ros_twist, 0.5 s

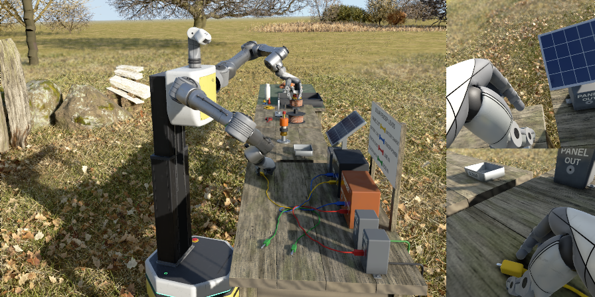R 401 48 19, -36 44 -82, 77 64 0, 17, tips 15 28 134, 17 74 136, 7 47 80, -11 44 71. L 498 339 373, 13 -21 -97, -85 -53 0, 17, tips 15 -27 134, 16 -74 135, 7 -47 80, -11 -44 71. Base. Camera 970 -2014 812, -34 89 -29, 94 35 -2

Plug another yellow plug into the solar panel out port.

right_twist: {linear: {x: 0.000, y: 0.000, z: 0.000}, angular: {x: 0.00, y: 0.00, z: 0.00}}
right_gripper: {position: 0.002}
right_thumb: {thumb_x: 0.002, thumb_y: 0.016, thumb_z: 0.000}
right_index: {index_x: 0.001, index_y: -0.019, index_z: 0.000}
right_middle: {middle_x: 0.000, middle_y: 0.000, middle_z: 0.000}
right_ring: {ring_x: 0.000, ring_y: 0.000, ring_z: 0.000}
left_twist: {linear: {x: 0.000, y: 0.000, z: 0.000}, angular: {x: 0.00, y: 0.00, z: 0.00}}
left_gripper: {position: 0.017}
left_thumb: {thumb_x: 0.000, thumb_y: 0.000, thumb_z: 0.000}
left_index: {index_x: 0.000, index_y: 0.000, index_z: 0.000}
left_middle: {middle_x: 0.000, middle_y: 0.000, middle_z: 0.000}
left_ring: {ring_x: 0.000, ring_y: 0.000, ring_z: 0.000}
cmd_vel: {linear: {x: 0.000, y: 0.000}, angular: {z: 0.000}}
